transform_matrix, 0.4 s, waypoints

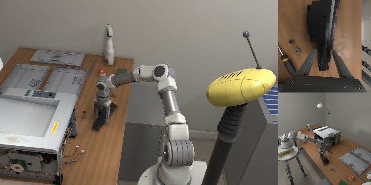R 393 -426 22, 4 -1 -100, -94 33 -4, 56. Camera 206 837 1180, 0 -80 -60, -99 -6 8
matrix: -0.332 -0.942 0.036 0.393 -0.943 0.332 -0.008 -0.426 -0.004 -0.036 -0.999 0.022; gripper: 0.056

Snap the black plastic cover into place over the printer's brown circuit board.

matrix: -0.333 -0.942 0.036 0.393 -0.943 0.333 -0.008 -0.426 -0.004 -0.036 -0.999 0.022; gripper: 0.029
